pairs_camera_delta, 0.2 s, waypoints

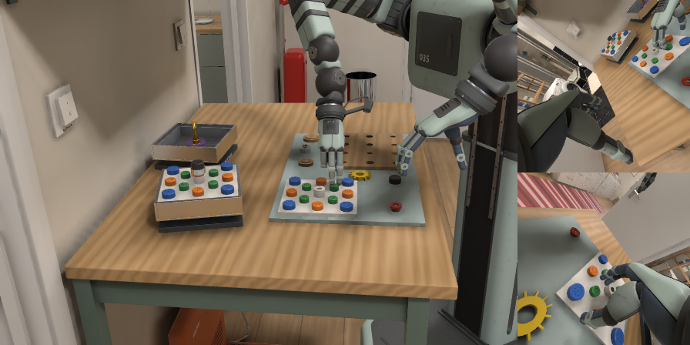R 169 1 1246, 5 91 40, -14 40 -90, 62, tips 13 2 104, 20 76 105, 5 76 105, -8 34 55. L 285 -12 932, 5 91 40, 100 -3 -6, 81, tips 13 10 103, 18 -89 104, 3 -89 105, -11 -90 102. Base. Camera 563, -5 -91 -40

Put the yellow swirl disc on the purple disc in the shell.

R: position x=+55 y=-16 z=+46 rotation rx=-0.3 ry=-10.2 rz=-4.7 grip=+1 thumb thumb_x=+0 thumb_y=+0 thumb_z=+0 index index_x=+0 index_y=+0 index_z=+0 middle middle_x=+0 middle_y=+0 middle_z=+0 ring ring_x=+0 ring_y=+0 ring_z=+0 | L: position x=+0 y=+1 z=+0 rotation rx=-0.1 ry=-0.4 rz=-0.1 | base forward=+0 left=+0 turn_left=+0.0
